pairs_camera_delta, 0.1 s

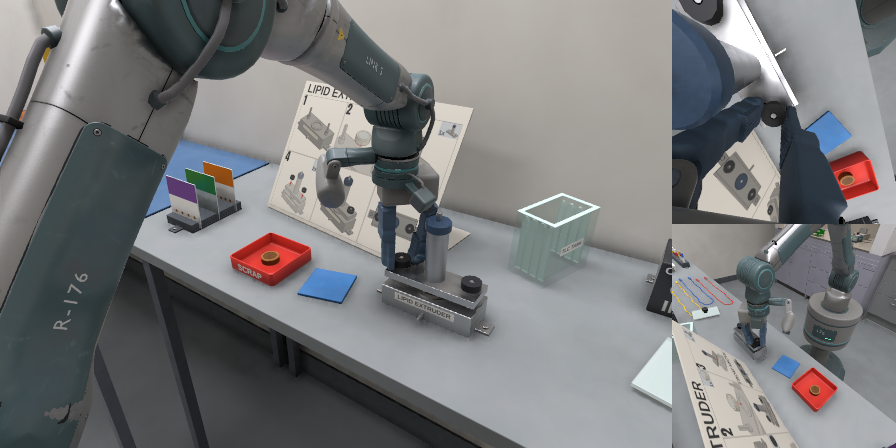R 90 55 733, 2 89 46, -99 8 -10, 27. Camera 473, -4 -88 -47

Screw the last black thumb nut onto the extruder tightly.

position x=+8 y=-4 z=+4 rotation rx=+1.2 ry=+1.7 rz=-0.3 grip=-10
